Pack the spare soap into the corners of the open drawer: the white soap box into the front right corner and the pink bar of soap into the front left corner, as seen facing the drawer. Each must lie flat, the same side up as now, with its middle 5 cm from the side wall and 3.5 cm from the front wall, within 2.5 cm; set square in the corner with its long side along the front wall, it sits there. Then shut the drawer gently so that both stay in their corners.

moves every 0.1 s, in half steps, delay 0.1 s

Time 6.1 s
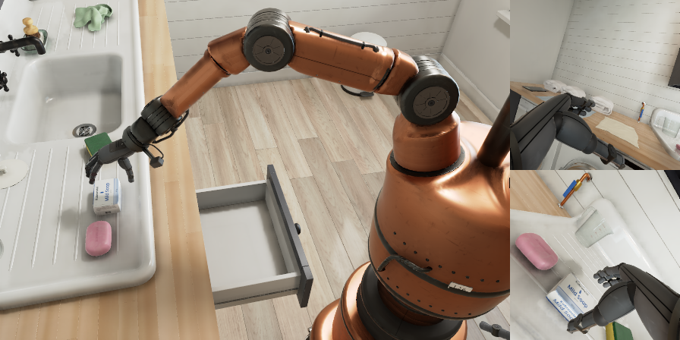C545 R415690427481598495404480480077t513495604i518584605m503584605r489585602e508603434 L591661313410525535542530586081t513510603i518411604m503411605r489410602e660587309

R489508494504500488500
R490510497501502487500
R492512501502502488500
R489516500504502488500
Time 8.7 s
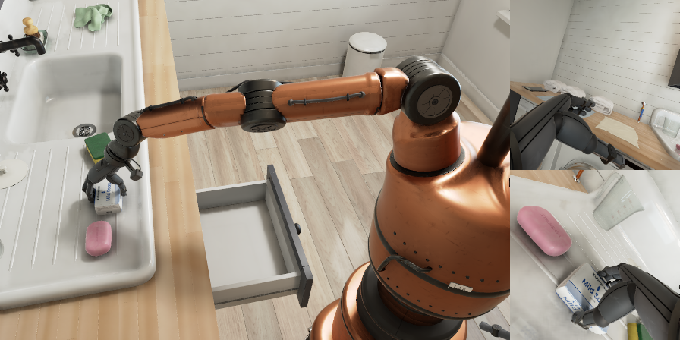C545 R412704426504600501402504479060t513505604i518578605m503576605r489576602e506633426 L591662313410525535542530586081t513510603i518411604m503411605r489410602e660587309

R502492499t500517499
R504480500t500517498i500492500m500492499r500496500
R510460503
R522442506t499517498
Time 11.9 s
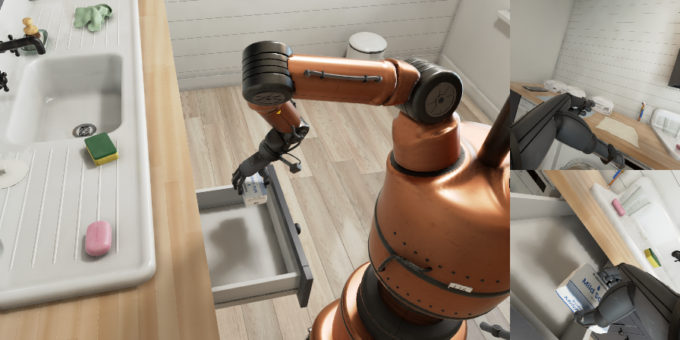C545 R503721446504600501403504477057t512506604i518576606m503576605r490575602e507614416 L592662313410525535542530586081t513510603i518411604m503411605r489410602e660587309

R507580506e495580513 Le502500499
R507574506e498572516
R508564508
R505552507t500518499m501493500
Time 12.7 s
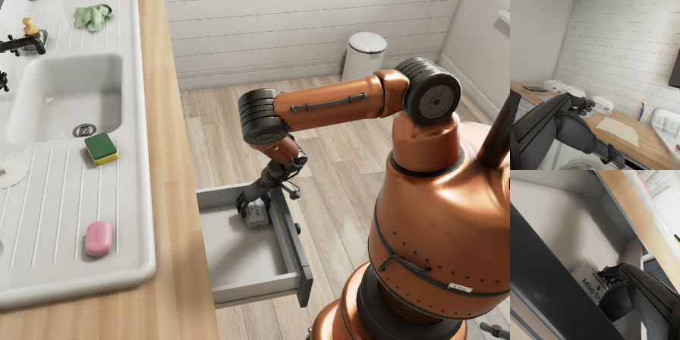C545 R505746448504600501403504477057t512506605i518576606m504576605r490575602e507637420 L591662313410525535542530586081t513510603i518411604m503411605r489410602e661587309

R503504501
hold
hold
R500500500
Rt501517498i499493500
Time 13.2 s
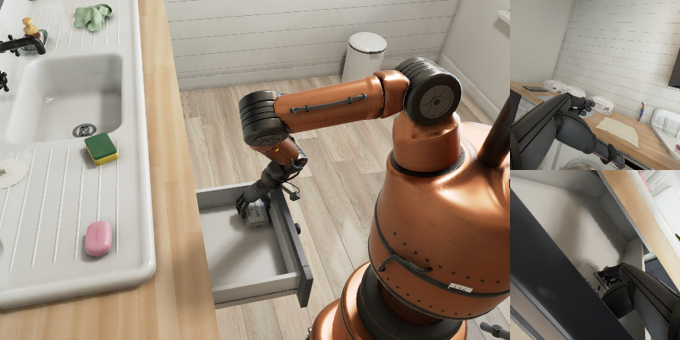C545 R505746448504600501403504477057t512506605i518576606m504576605r490576602e507636420 L592662313410525535542530586081t513510603i518411604m503411605r489410602e661587309

hold
hold
R500498500
hold
hold
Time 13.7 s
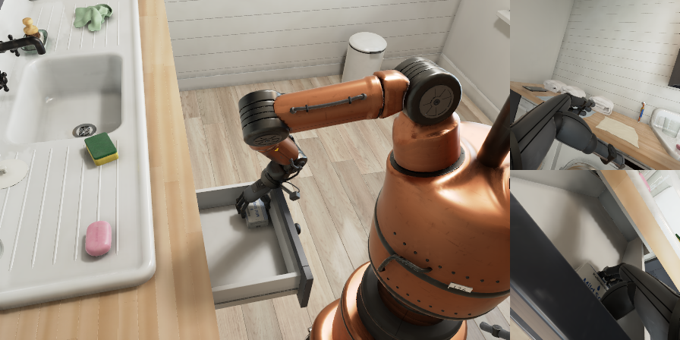C545 R505746448504600501403504477057t513506604i517576605m504576605r490575602e507636420 L591662313410525535542530586081t513510603i518411604m503411605r489410602e661587309

hold
R500500500t500512499i500495500m500495499r500498500
R501504502t500504500i500499500m500499500r500499500
R503506501t500499500i500501500m500501500r500501500
Rt500497500i500503500m500504500r500504500
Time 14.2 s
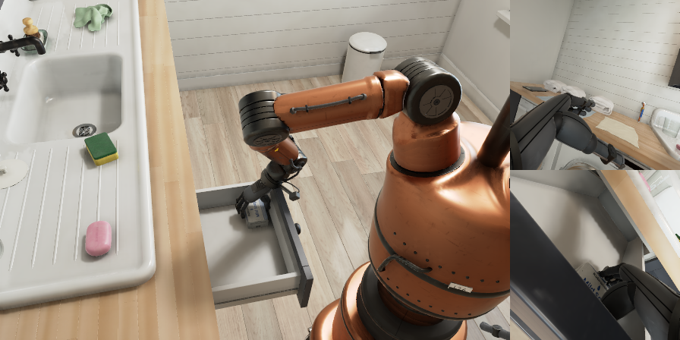C545 R504747448504600501403504477059t513505604i518577605m504577605r490576602e507637420 L592662313410525535542530586081t513510603i518411604m503411605r489410602e661587309

Rt500494500i500505500m500505500r500506500
Rt500491500i500507500m500506500r500506500
Rt499490499i500503500m500502500r500503500
Rt499492499i500499500
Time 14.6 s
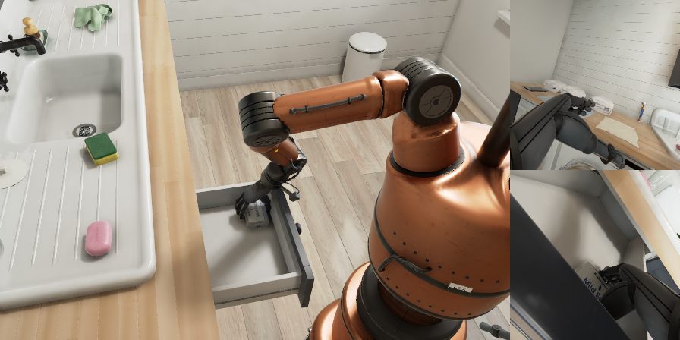C545 R505747448505600501403505477071t513499605i518584605m504582605r490582602e507637420 L591662313410525535542530586081t513510603i518411604m503411605r489410602e661587309

Rt500494499r500499500
R498498501t500495499
R496490500
R496462500
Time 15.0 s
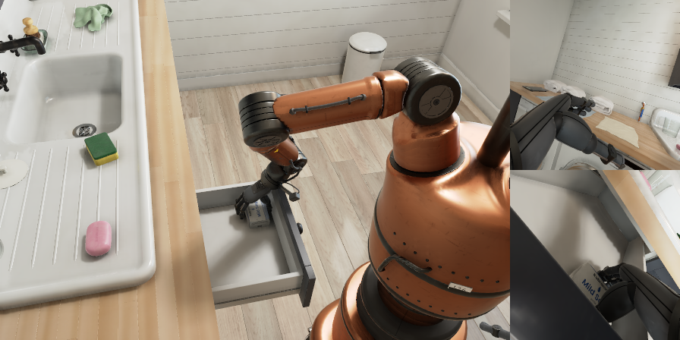C545 R504747448504600501403504477074t513495604i518581605m504582605r490581602e507636420 L591662313410525535542530586081t513510603i518411604m503411605r489410602e661587309

R497432497499500503500
R490412491498498505500t499500500
R484400487497496510500t500503501
R481396486496496512500t500504501e504404494
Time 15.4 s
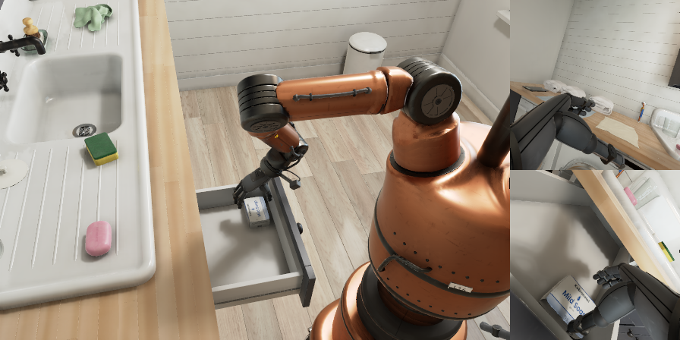C545 R502728447500600500403500476074t512494604i518581605m504582605r490581602e506621417 L591662313410525535542530586081t513510603i518411604m503411605r489410602e661587309

R478398483495496513500e510404498
R468404474493496514500e517406493
R456414466493496516500e521412489
R442426459493496516500
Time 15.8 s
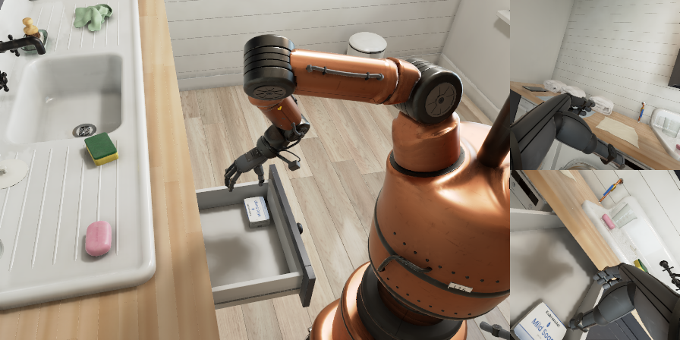C545 R494707441489599496404488473072t513497605i518581605m504582605r490581602e510600416 L591662313410525535542530586081t513510603i518411604m503411605r489410602e661587309

R433438452493494516500
R425452449496494517500
R421462444496494517500
R418468443493494516500
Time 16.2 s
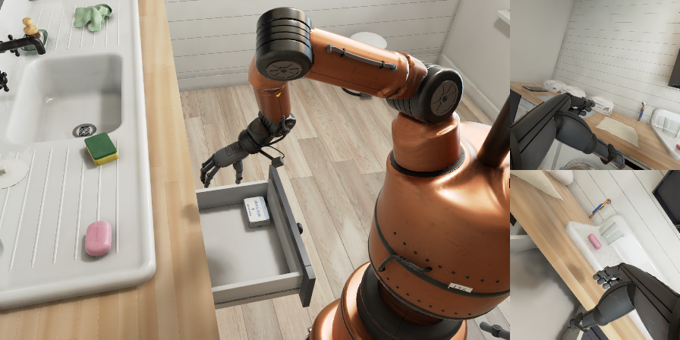C545 R478696430477597491408476470071t513497605i518581605m504582605r490581602e515590411 L591662313410525535542530586081t513510603i518411604m503411605r489410602e661587309

R415472442493496516500
R415474442494496518500
R417474441494494518500e504502488
R418474443494494518500e501504491
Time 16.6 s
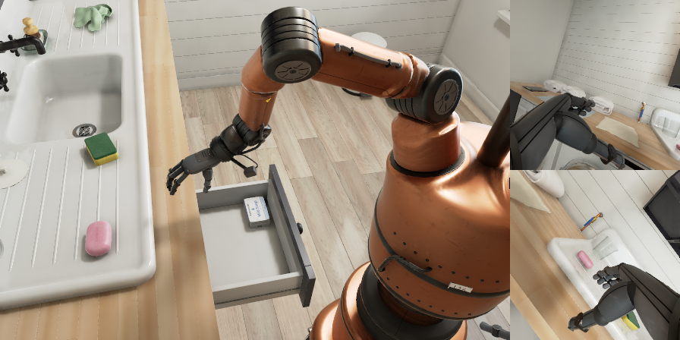C545 R459690416466593486413463467071t513497605i518581605m504582605r490581602e516589407 L591662313410525535542530586081t513510603i518411604m503411605r489410602e661587309

R416474444496496517500
R415474442495496515500
R418476443493494516500
R424476447493494516500
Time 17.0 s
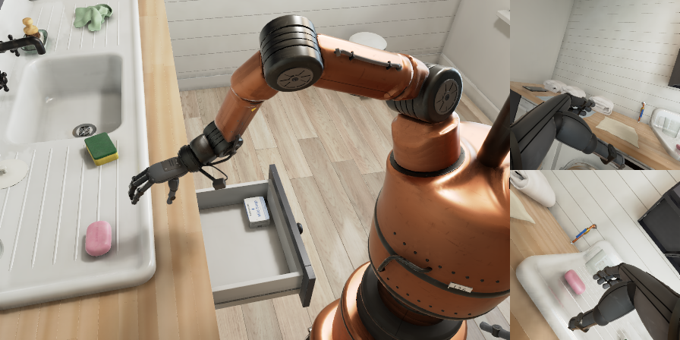C545 R440684404456588480419452466071t513497605i518581605m504582605r490581602e516592404 L591662313410525535542530586081t513510603i518411604m503411605r489410602e661587309

R433478454495496515500
R446482464496498512500
R461488475499498507500
R479494487500500504500
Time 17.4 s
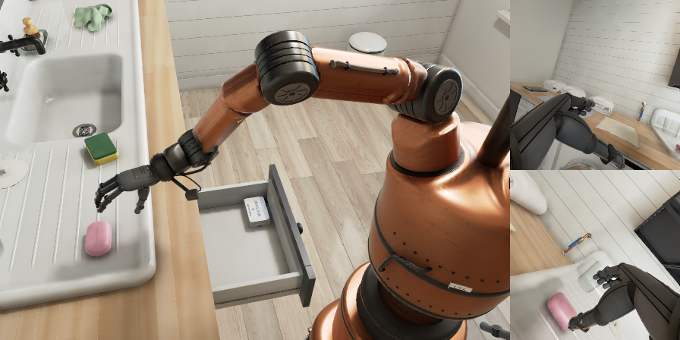C545 R429680396450584477424445465071t513497605i518581605m504582605r490581602e515596402 L591662313410525535542530586081t513510603i518411604m503411605r489410602e661587309

hold
hold
R503498501
R498500501501500497500r500501500
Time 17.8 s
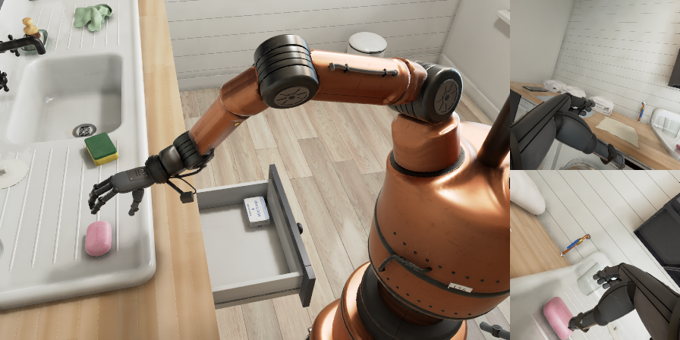C545 R427680394449583477425444466071t513497605i518581605m504582605r490581602e514597402 L591662313410525535542530586081t513510603i518411604m503411605r489410602e661587309

R489508500503504490500
R480518499505508481500
R474526495508510473500
R472530494510512468500
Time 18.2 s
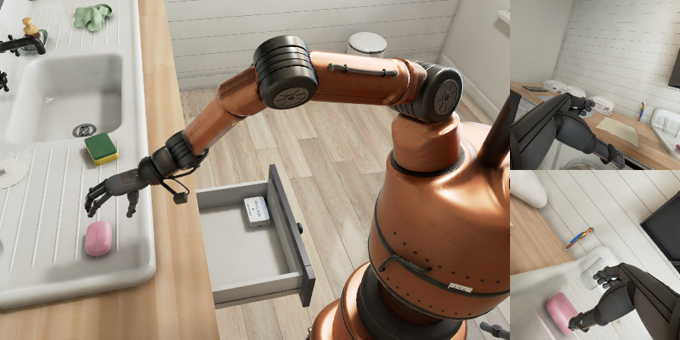C545 R424684394460590483416456468071t513497605i518581605m504582605r490582602e514599402 L591662313410525535542530586081t513510603i518411604m503411605r489410602e661587309

R470532495512514467500
R472530496511514469500
R481522497507508480500
R489512500504504490500
